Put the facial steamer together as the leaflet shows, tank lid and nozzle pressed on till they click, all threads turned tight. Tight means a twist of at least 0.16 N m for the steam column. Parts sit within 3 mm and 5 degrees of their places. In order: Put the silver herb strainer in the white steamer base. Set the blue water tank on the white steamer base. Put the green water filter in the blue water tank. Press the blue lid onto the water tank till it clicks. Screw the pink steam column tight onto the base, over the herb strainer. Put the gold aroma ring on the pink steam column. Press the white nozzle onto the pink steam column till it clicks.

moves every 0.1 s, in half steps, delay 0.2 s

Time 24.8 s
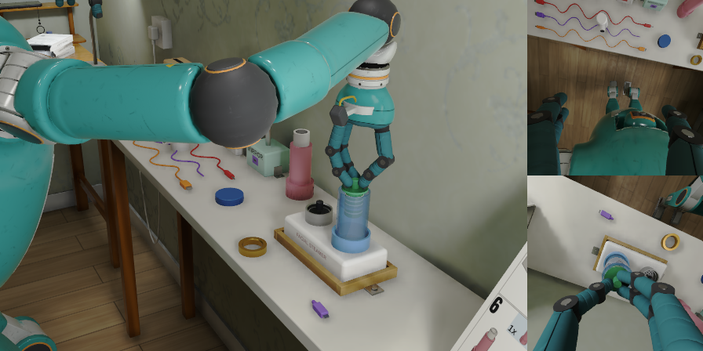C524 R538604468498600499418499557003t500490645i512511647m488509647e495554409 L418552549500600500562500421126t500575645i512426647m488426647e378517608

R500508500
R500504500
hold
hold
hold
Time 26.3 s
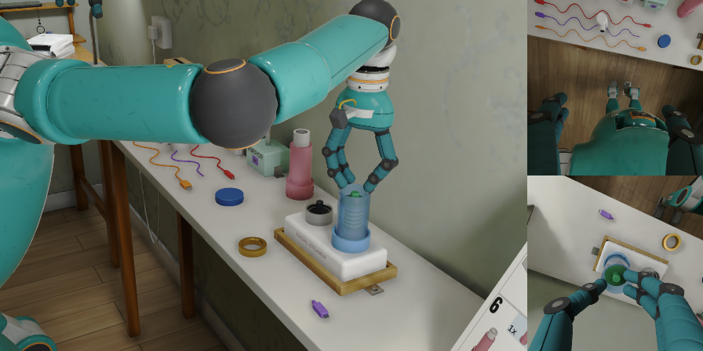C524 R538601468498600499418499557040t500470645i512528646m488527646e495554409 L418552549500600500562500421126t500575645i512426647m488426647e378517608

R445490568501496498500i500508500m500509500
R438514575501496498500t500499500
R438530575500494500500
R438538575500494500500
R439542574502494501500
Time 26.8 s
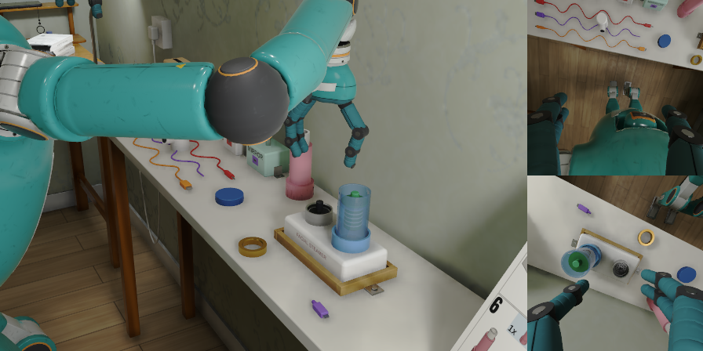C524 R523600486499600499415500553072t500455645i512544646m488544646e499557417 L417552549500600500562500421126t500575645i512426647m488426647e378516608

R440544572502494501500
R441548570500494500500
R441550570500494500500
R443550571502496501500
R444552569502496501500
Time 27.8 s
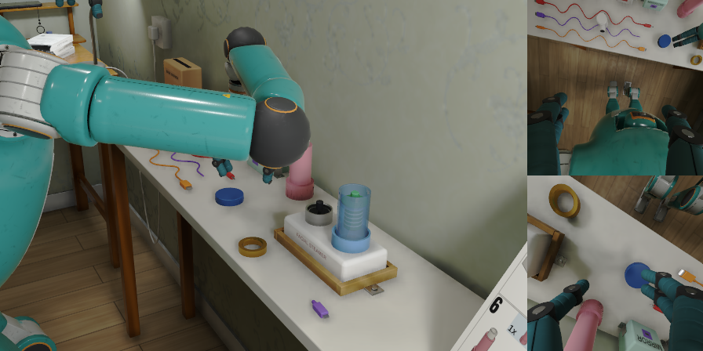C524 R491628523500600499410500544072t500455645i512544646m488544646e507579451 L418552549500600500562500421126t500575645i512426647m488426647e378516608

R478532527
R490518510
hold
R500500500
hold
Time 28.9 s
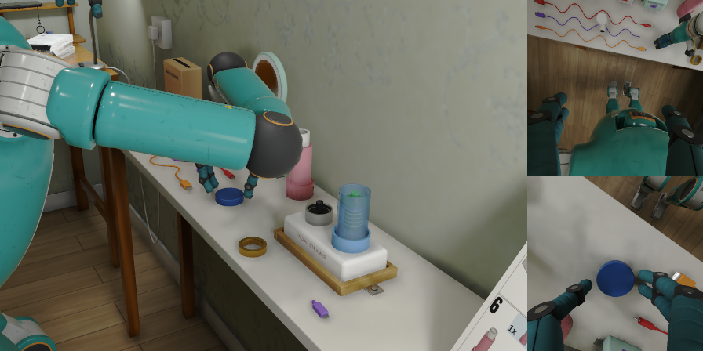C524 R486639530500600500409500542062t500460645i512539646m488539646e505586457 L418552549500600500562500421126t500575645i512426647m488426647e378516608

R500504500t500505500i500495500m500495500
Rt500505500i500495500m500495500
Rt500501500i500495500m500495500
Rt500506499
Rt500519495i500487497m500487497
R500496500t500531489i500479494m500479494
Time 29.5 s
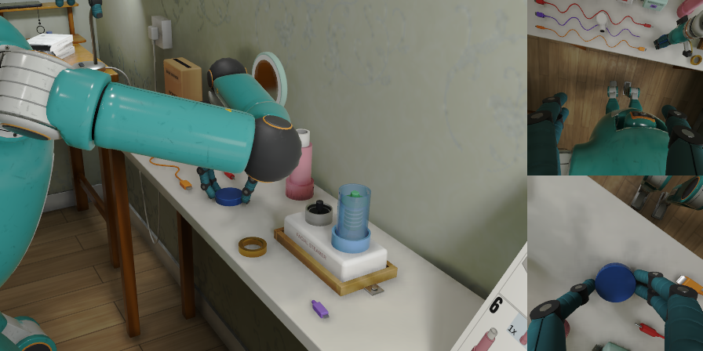C524 R485640530500600500409500542052t500464646i512533647m488533647e505587457 L418552549500600500562500421126t500575645i512426647m488426647e378516608

R501480498t500533488i500476493m500475493
R506458494t500533488i500475493m500474493
R518438480i500474493
R529426464
R540428451
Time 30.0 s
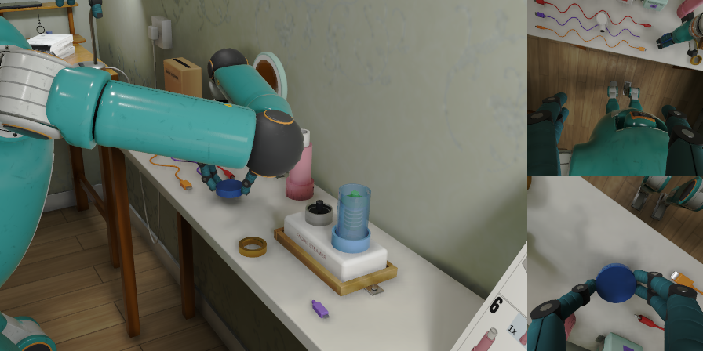C524 R487632528500600500409500542048t500468645i512532646m488533646e506583456 L417552549500600500562500421126t500575645i512426647m488426647e378516608

R548434442
R554440436
R556446431
R559452430498500499500
R560456428
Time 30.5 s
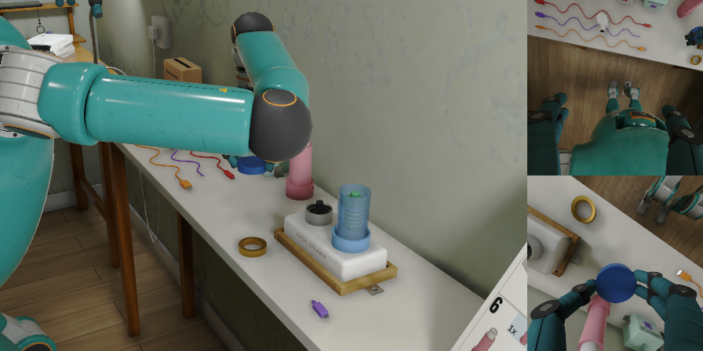C524 R501614512500600500409500542048t500468645i512532646m488533646e507571438 L418552549500600500562500421126t500575645i512426647m488426647e378516608

R560460428
R561462426
R562466425
R562470425
R564474426
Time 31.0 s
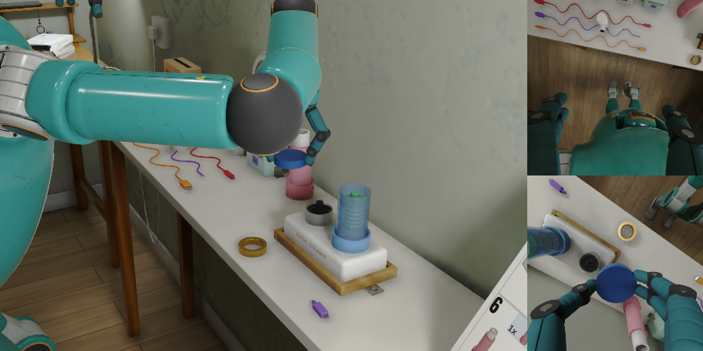C524 R517604492500600500409500542048t500468645i512532646m488533646e501560420 L418552549500600500562500421126t500575645i512426647m488426647e378516608

R565478424501498498500
R562488425
R556498431
R540510451
R524518472
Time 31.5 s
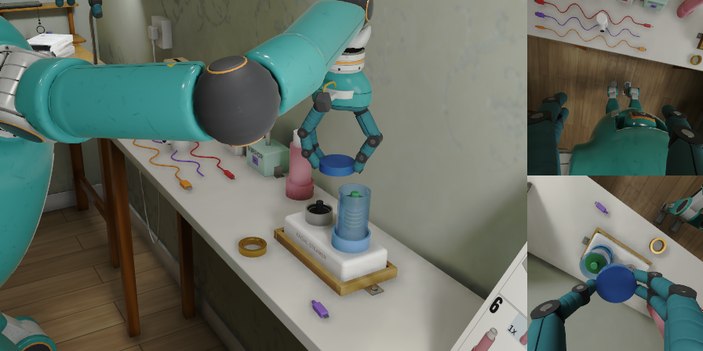C524 R534599472501600501409500542048t500468645i512532646m488533646e495553409 L417552549500600500562500421126t500575645i512426647m488426647e378516608

R511516488
hold
hold
hold
R500506500499500502500
R501514498501500503500
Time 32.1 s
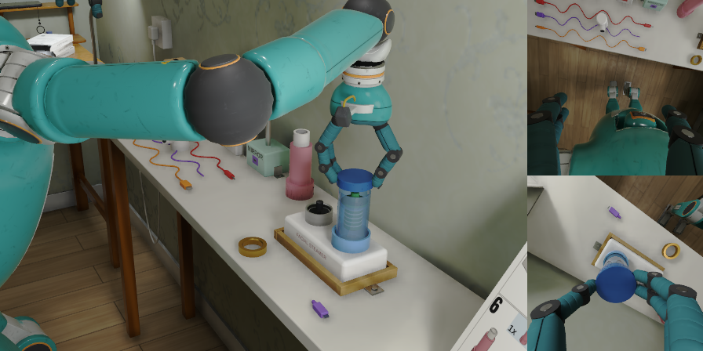C524 R538602468501600501409501542048t500468645i512532646m488533646e494553408 L417552549500600500562500421126t500575645i512426647m488426647e378516608

R501516498
R500514500
R500514500
R500516500
R500518500
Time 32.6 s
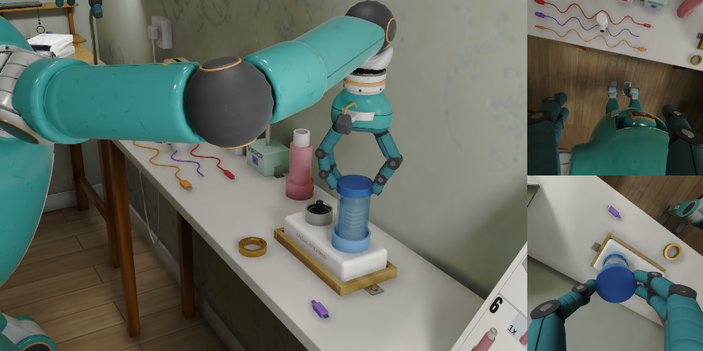C524 R538605468500600501409499542048t500468645i512532646m488533646e494554408 L417552549500600500562500421126t500575645i512426647m488426647e378516608

R500520500
R500526500499500502500
R500532500
R500530500
hold
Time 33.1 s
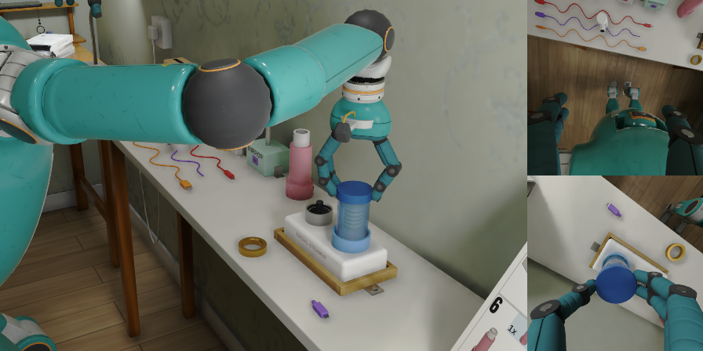C524 R538608468500600501409499542048t500468645i512532646m488533646e494554407 L417552549500600500562500421126t500575645i512426647m488426647e378516608

R500530500
R500530500499500502500
hold
hold
R500514500t500525493i500481496m500480496
R500502500t500509498i500493499m500493499
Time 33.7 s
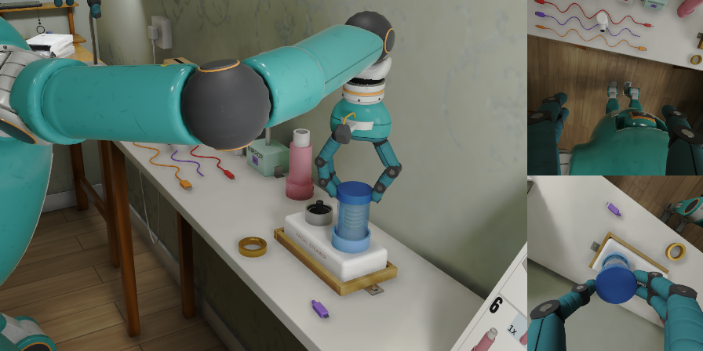C524 R538608468500600502409499542048t500468645i512532646m488533646e493554407 L417552549500600500562500421126t500575645i512426647m488426647e378516608

R500502500499502502500t500499500i500501500m500501500
R500502500t500498500i500502500m500502500e501494503
R500500500t500497500i500503500m500503500
R500496500t500497500i500504500m500503500
R499480502500498500500t500494500i500506500m500505500
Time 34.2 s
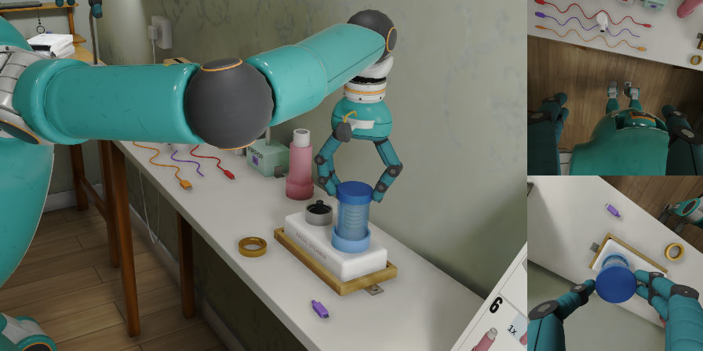C524 R538608468499600501410499543053t500465645i512535646m488536646e494554408 L417552549500600500562500421126t500575645i512426647m488426647e378516608

R497460510i500504500m500504500
R489458540500498500500
R482466574m500501500
R477480595497496501500
R476492601
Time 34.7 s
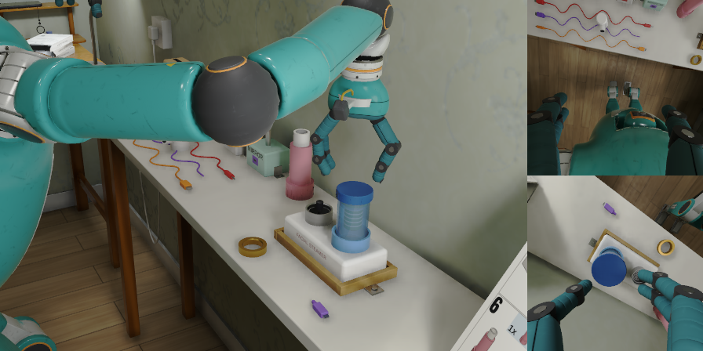C524 R536599476499600501409499541063t500459645i512539646m488540646e497556413 L417552549500600500562500421126t500575645i512426647m488426647e378516608

R475498603500496500500e534514583
R475502603e526498578
R475504603500496500500t500500501e520490580
R475508603e517498585
R475510603500496500500e513498589
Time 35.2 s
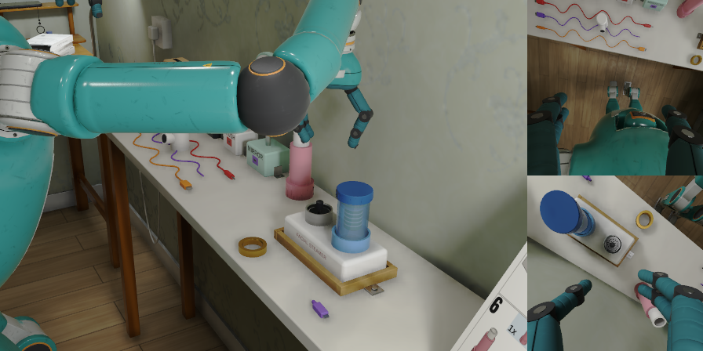C524 R529598504499600500407499538064t500459645i512539646m488540646e506559436 L417552549500600500562500421126t500575645i512426647m488426647e378516608

R476514601e507496584
R477514597e502498583 Le496496500
R477518588500496500500
R483514568
R489518544
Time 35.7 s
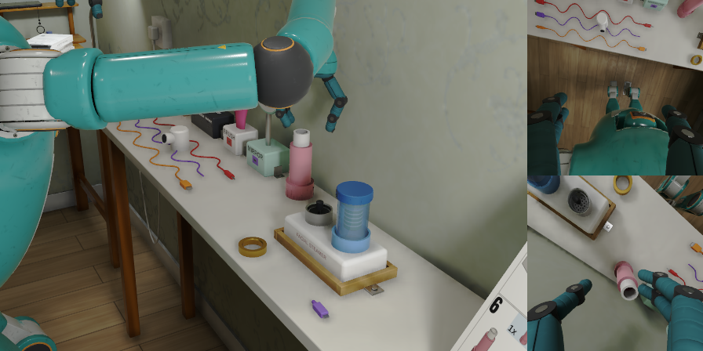C524 R522602531499600499406499535064t500459646i512539646m488540646e507559460 L417552549500600500562500421126t500575645i512426647m488426647e378516608

R496510520
hold
hold
R503522499501500498500t500504500i500496501m500496501
R502546501502500496500t500505500i500495501m500495501
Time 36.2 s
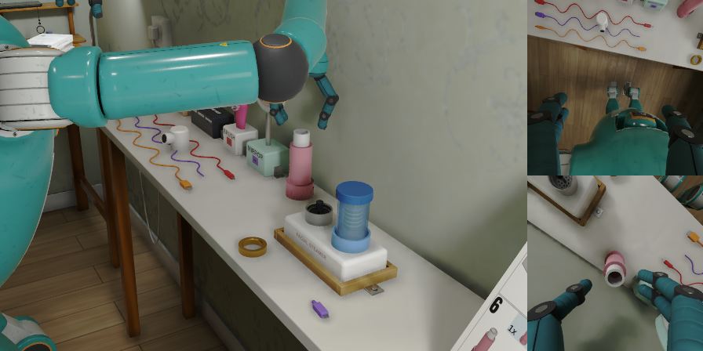C524 R521604537499600499406499534064t500459646i512539646m488540646e507560465 L417552549500600500562500421126t500575645i512426647m488426647e378516608

R500556500t500505500i500495500m500495500
R501550498t500505500i500495500m500495500
R500538500t500505500i500495500m500494500
R500524500t500505500i500495500m500495500
R500512500t500505500i500495500m500495500
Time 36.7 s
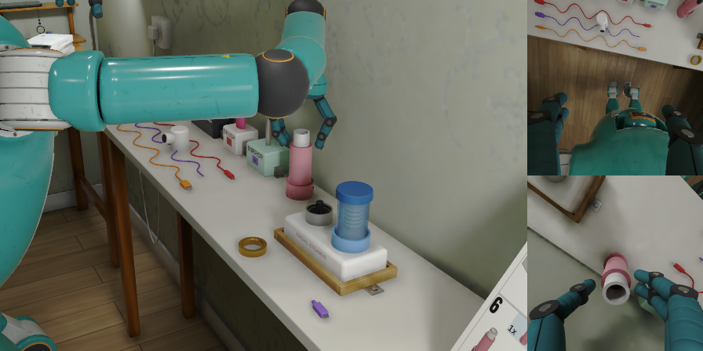C524 R521616537500600500406500534050t500466646i512533647m488533647e507566464 L418552549500600500562500421126t500575645i512426647m488426647e378516608

Rt500505500i500495500m500494500
Rt500506500i500495500m500494500
Rt500506500i500495500m500494500
Rt500501500i500495500m500499500
Rt500512496i500491497m500490497
R500498500500498500500t500524491i500483494m500481494
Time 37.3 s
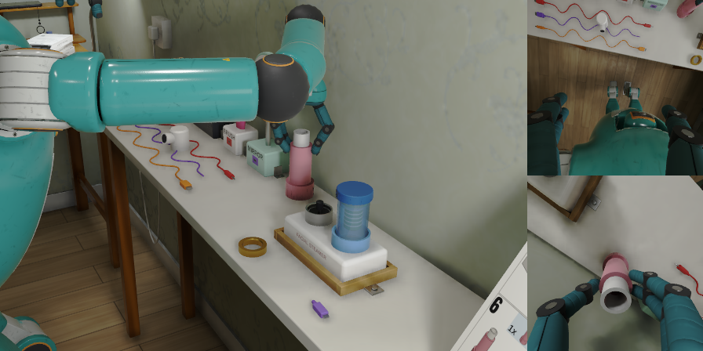C524 R521618537500600500406500534038t500471646i512526647m488527647e507567463 L417552549500600500562500421126t500575645i512426647m488426647e378516608

R499488497500486500500t500533485i500476491m500474490
R497476494500470500500
R488468484500446500500i500476491m500474490
R482466474500424500500i500475491
R482468467499414502500
R483470465499410502500
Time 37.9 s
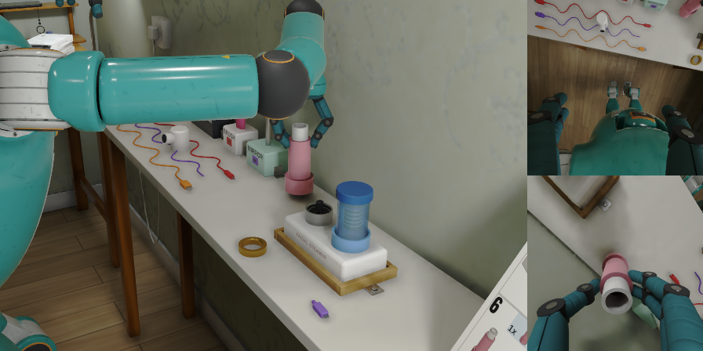C524 R519612534500600500400500504034t500474645i512525646m488526647e508564460 L418552549500600500562500421126t500575645i512426647m488426647e378516608

R482470463499408502500
R485472460500408500500
R488472459500408500500
R491472458500408500500
R494472458499408502500
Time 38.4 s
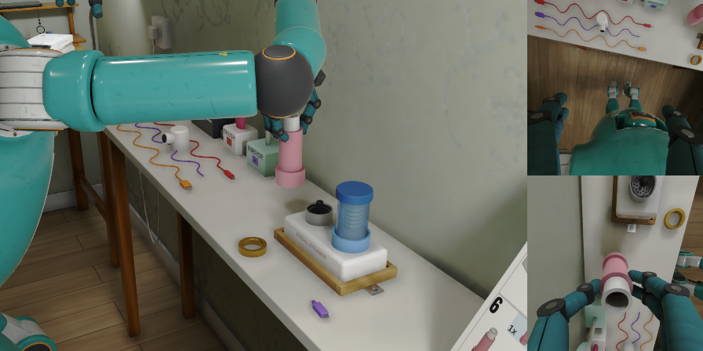C524 R514604523500600500438500422034t500474645i512525646m488526647e508560450 L418552549500600500562500421126t500575645i512426647m488426647e378516608

R495474456497408501500
R497476455498408499500
R502476455500408500500
R506476455499408502500e492484461
R508476456499408502500e490480460
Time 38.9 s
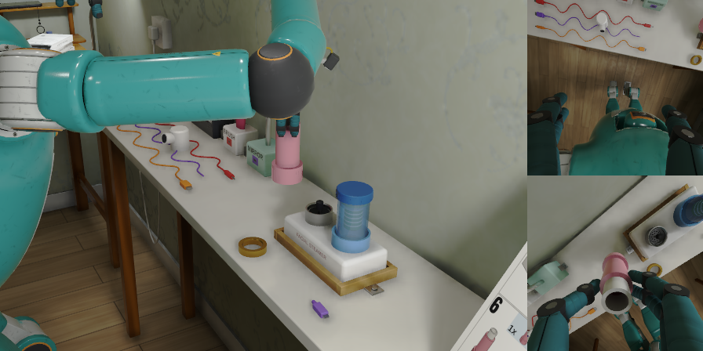C524 R513597512500600500511500401034t500474645i512525646m488526647e507557439 L418552549500600500562500421126t500575645i512426647m488426647e378516608

R512478457500408500500e489486462
R515482456500408500500
R520484456500408500500
R522488455499408502500
R526490457499408502500
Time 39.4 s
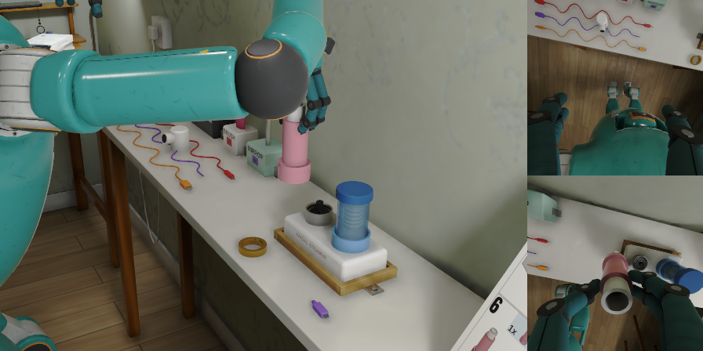C524 R517592500500600500583500444034t500474645i512525646m488526647e504554429 L417552549500600500562500421126t500575645i512426647m488426647e378516608

R529494459500408500500
R529504464500410500500
R527514472500418500500
R519518483500436500500
R509518491500456500500
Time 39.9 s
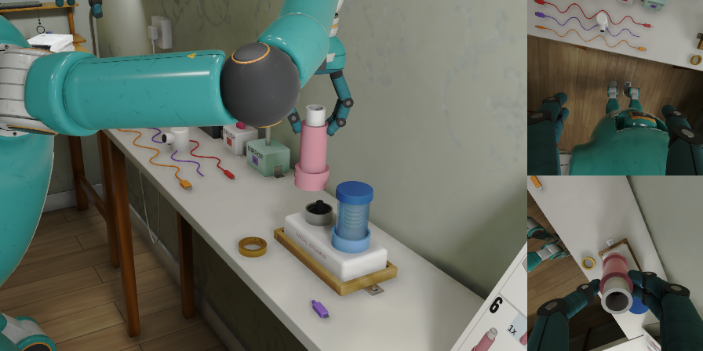C524 R524591489499600500597501525034t500474645i512525646m488526647e501554421 L417552549500600500562500421126t500575645i512426647m488426647e378516608

R504510497500478500500
hold
hold
R497510501499500497500
R496522500500500496500
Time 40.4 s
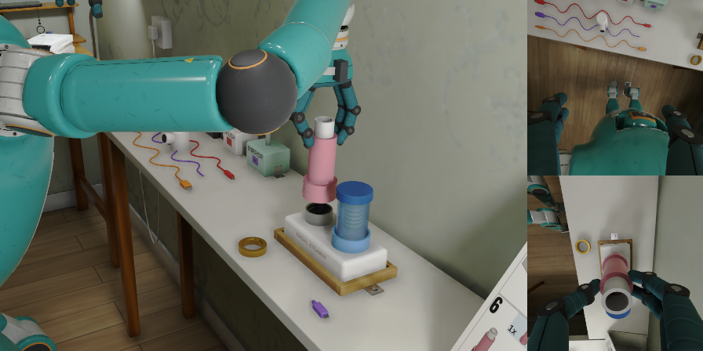C524 R526594488499600500587501550034t500474645i512525646m488526647e501555420 L418552549500600500562500421126t500575645i512426647m488426647e378516608

R498524499
R500522500501500498500
R500520500
R500518500
R500518500
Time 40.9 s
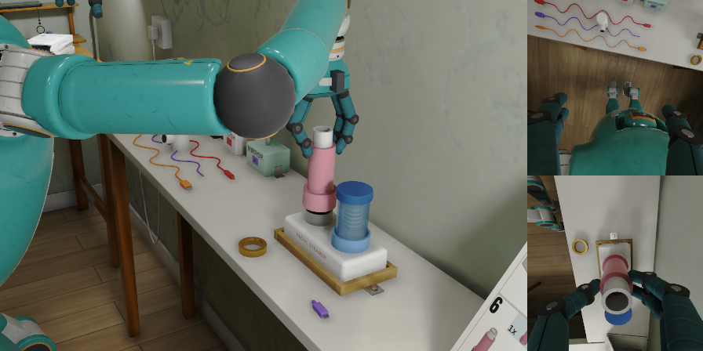C524 R526599488502600500586498550034t500474645i512525646m488526647e500556418 L418552549500600500562500421126t500575645i512426647m488426647e378516608

R500518500
R500516500
R500512500500504500500
R500506500500522500500e500494500
R500504500500548500500
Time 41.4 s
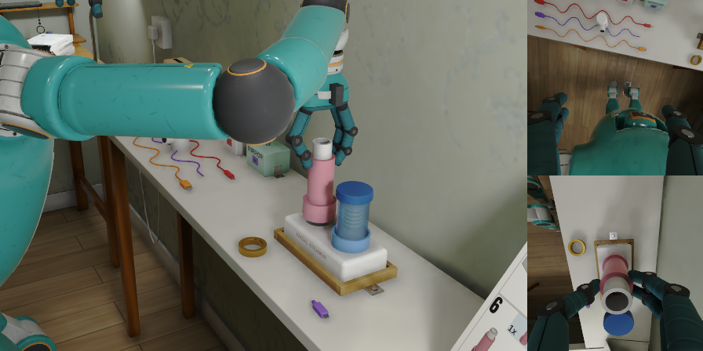C524 R526604488502600500587498550034t500474645i512525646m488526647e500557418 L418552549500600500562500421126t500575645i512426647m488426647e378516608

R500504500500576500500
R499504502500596500500
R499504502500604500500
R500504500500606500500
R502504501500608500500
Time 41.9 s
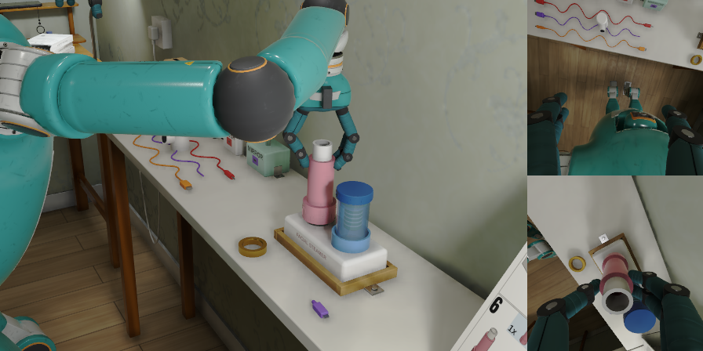C524 R526604488502600499599498490034t500474645i512525646m488526647e500556419 L417553549500600500562500421126t500575645i512426647m488426647e378515608

R502504501500606500500
R500504500502606501500e502494501
R500504500502608501500
R500504500500608500500
R500504500500606500500
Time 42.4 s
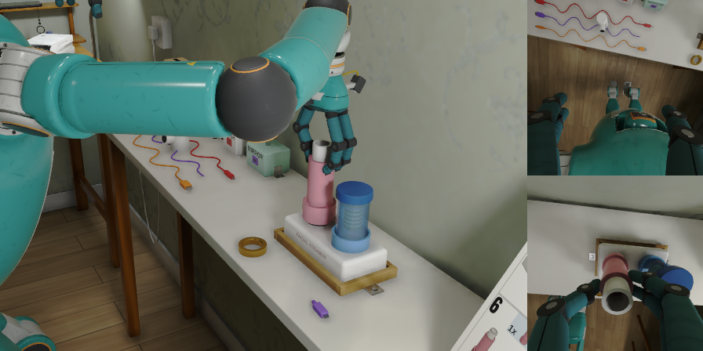C524 R526604488500600499546499411034t500474645i512525646m488526647e500556419 L418553549500600500562500421126t500575645i512426647m488426647e378516608

R500504500500606500500
R501504498502606501500
R501504498502606501500e497492496 Le498500499
R501504498500608500500
R500504500500608500500
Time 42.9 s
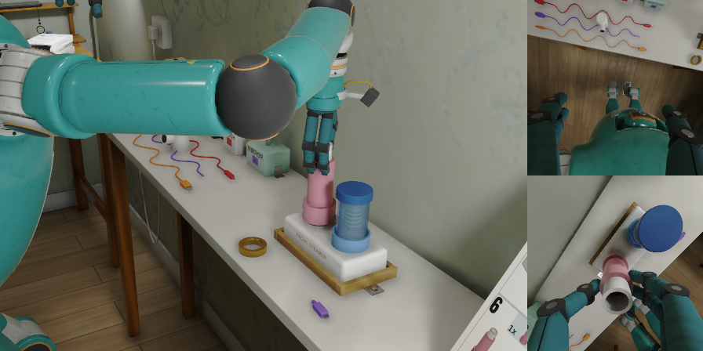C524 R527604488499600499450499413034t500474645i512525646m488526646e500555419 L417552549500600500562500421126t500575645i512426647m488426647e378515608

R498504499502608501500
R498504499502606501500
R498504499500606500500
R498504499500608500500
R498504499500608500500
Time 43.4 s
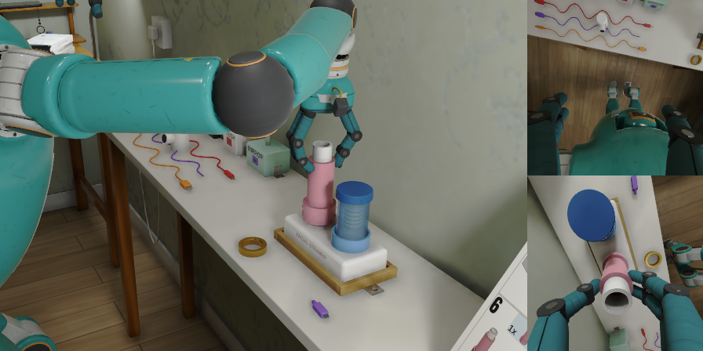C524 R527605488499600501400499495034t500474645i512525646m488526646e500555418 L418552549500600500562500421126t500575645i512426647m488426647e378515608

R498504499500606500500e496490495
R498504499500606500500
R498504499502606501500
R498504499502604501500
R497504501500586500500
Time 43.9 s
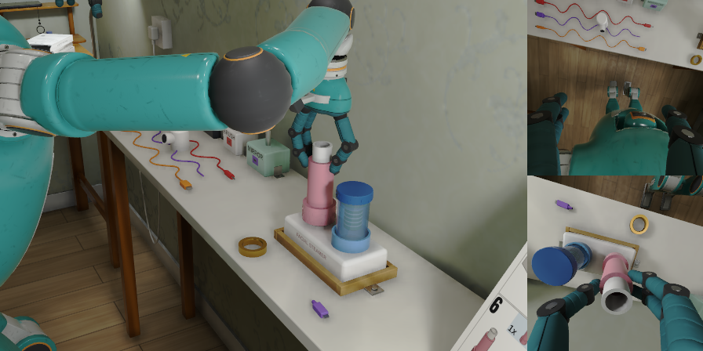C524 R526605487500600502441499581034t500474645i512525646m488526646e499553417 L417552549500600500562500421126t500575645i512426647m488426647e377515608

R499502502500564500500
R500502500500536500500
hold
hold
R500500500t500530487i500475490m500473490
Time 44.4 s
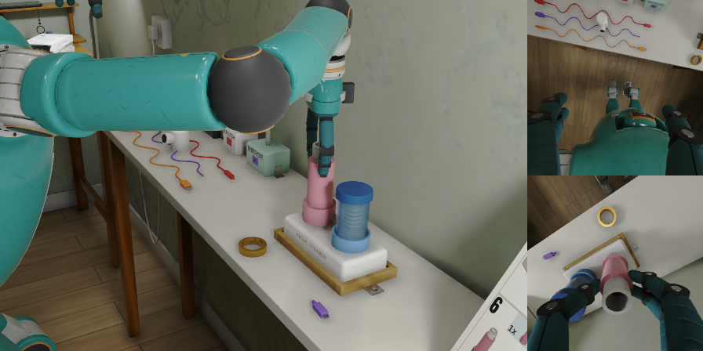C524 R526605487501600502497498600034t500474645i512525646m488526646e499553417 L417552549500600500562500421126t500575645i512426647m488426647e378515608

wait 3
R500502500t500526490i500478492m500477492
Rt500511497i500491498m500490498
R500504500500498500500t500499500i500501500m500501500
R500504500500494500500t500498500i500502500m500502500
R500504500500476500500t500498500i500503500m500503500
R500502500500454500500t500497500i500503500m500504500
R502500501500426500500t500495500i500505500m500506500
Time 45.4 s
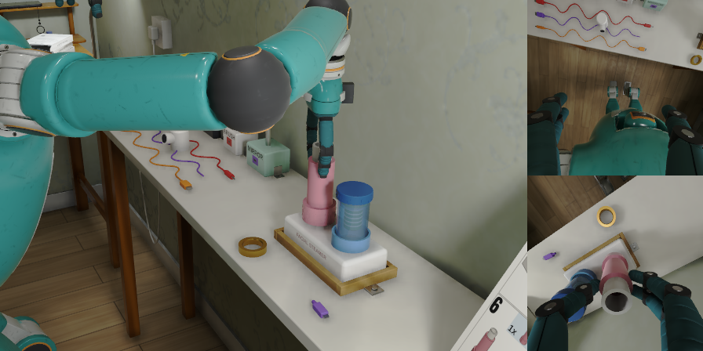C524 R526605487501600502492498600039t500472645i512527646m488528647e499553417 L417552549500600500562500421126t500575645i512426647m488426647e378515608

R503500499498404499500t500495500m500504500
R503500499498396499500
R502500501500394500500
R501500503499392502500
R501500503497392501500
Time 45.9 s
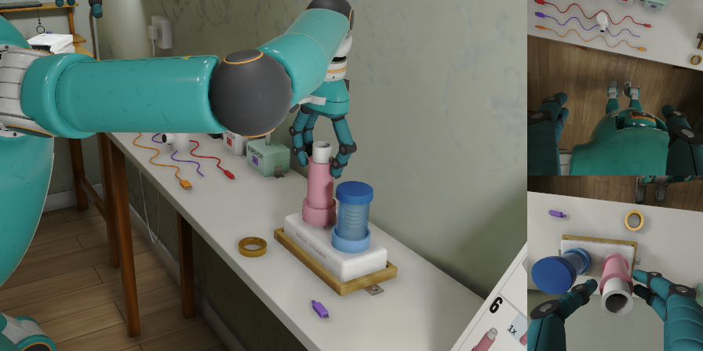C524 R526605487500600502423499564049t500466645i512532646m488533647e499554417 L418552549500600500562500421126t500575645i512426647m488426647e377515608

R501500503500394500500e502498508
R501500503500394500500
R500500500500392500500
R499500502500392500500
R499500502500392500500
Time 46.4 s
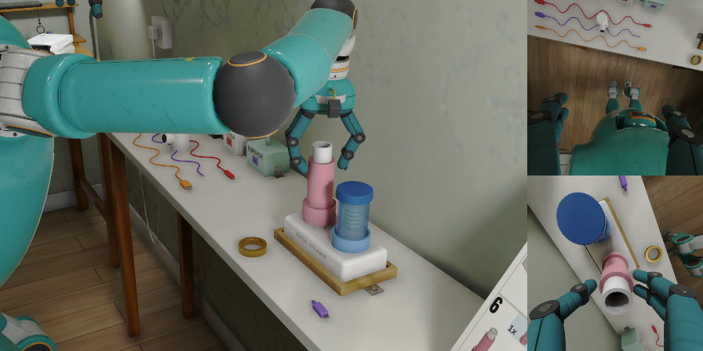C524 R527605488498600500405498470050t500466645i512532646m488533647e500555419 L417552549500600500562500421126t500575645i512426647m488426647e378515608

R499500502500392500500
R499502502500392500500
R497502501500392500500
R498500499500394500500
R498498499500394500500e499498497
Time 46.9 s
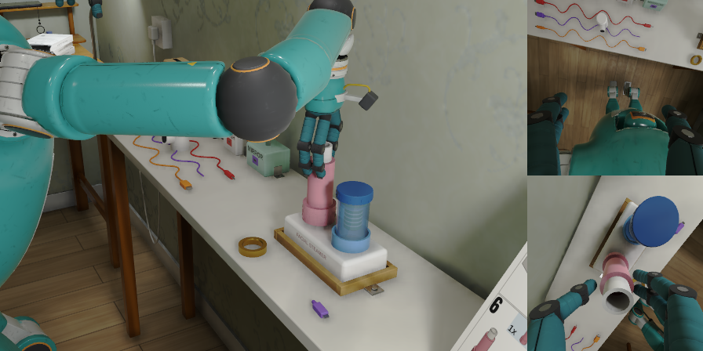C524 R526605488499600499476498403050t500466645i512532646m488533647e501557420 L418552549500600500562500421126t500575645i512426647m488426647e378515608

R497500501500392500500
R498500499500392500500
R498502499500392500500
R498500499500396500500
R500498500500414500500e498496495
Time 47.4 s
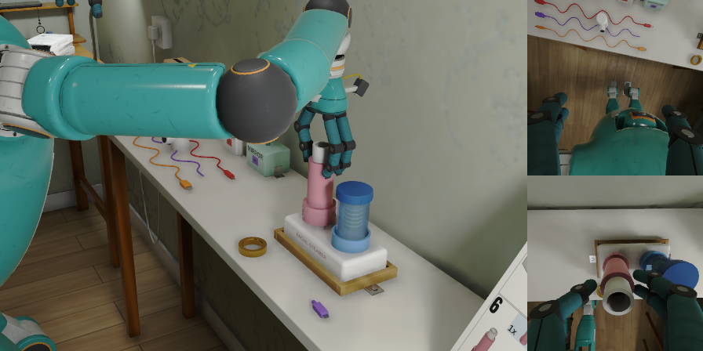C524 R526605488500600499569499428050t500466645i512532646m488533647e501557419 L418552549500600500562500421126t500575645i512426647m488426647e377515608

R501500498498438499500
R500500500500466500500
hold
hold
Rt500503501i500496500m500496500
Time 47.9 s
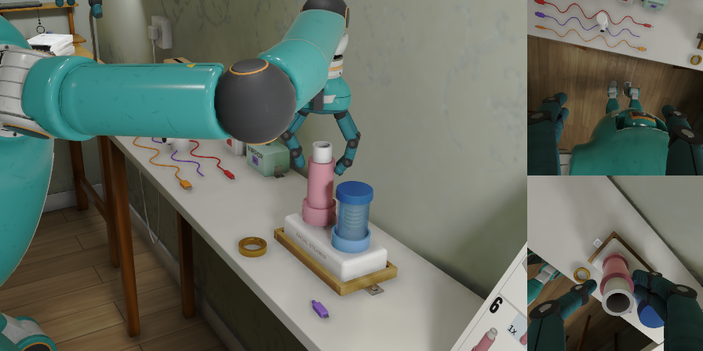C524 R526605488501600499598499479050t500466645i512532646m488533647e500557419 L417552549500600500562500421126t500575645i512426647m488426647e378515608

Rt500504501i500495500m500495500
R500500500500502500500t500504500m500495500
Rt500505500i500495500m500495500
R500500500500502500500t500505500i500495500m500499500
R500500500500506500500t500505500i500501500
R498500499500522500500t500501500i500499500m500499500
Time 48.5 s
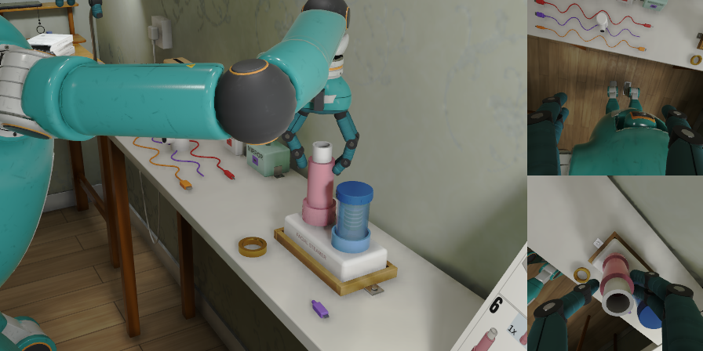C524 R526605488501600499597499477040t500471646i512528647m488528647e500557419 L418552549500600500562500421126t500575645i512426647m488426647e378515608

R500500500500544500500t500512496i500490497m500489497
R502500501500570500500t500523491i500480494m500479494
R502500501500588500500t500531486i500474491m500473491
R502500501500596500500m500475491
R502500501500600500500i500475491m500475491
